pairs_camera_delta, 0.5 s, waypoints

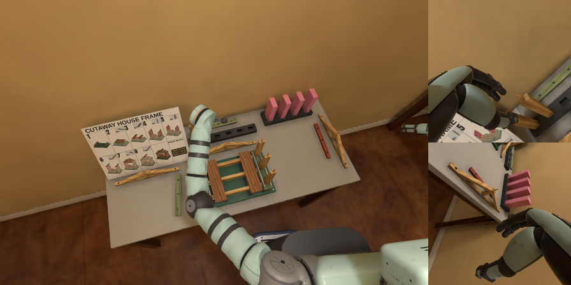R 873 -48 1085, 13 5 99, -96 -24 14, 61, tips 13 3 104, 18 76 105, 3 76 105. L -46 -96 1034, 3 43 90, 25 87 -42, 32, tips 13 -17 105, 18 -62 105, 3 -62 105. Base. Camera 1175, -2 -42 -91

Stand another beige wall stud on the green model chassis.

R: position x=+0 y=+0 z=+0 rotation rx=+0.0 ry=-0.1 rz=+0.0 thumb thumb_x=+0 thumb_y=+0 thumb_z=+0 index index_x=+0 index_y=+0 index_z=+0 middle middle_x=+0 middle_y=+0 middle_z=+0 | L: position x=+1 y=-15 z=+46 rotation rx=+0.4 ry=-0.5 rz=+0.2 thumb thumb_x=+0 thumb_y=+0 thumb_z=+0 index index_x=+0 index_y=+0 index_z=+0 middle middle_x=+0 middle_y=-1 middle_z=+0 | base forward=+0 left=+0 turn_left=+0.0
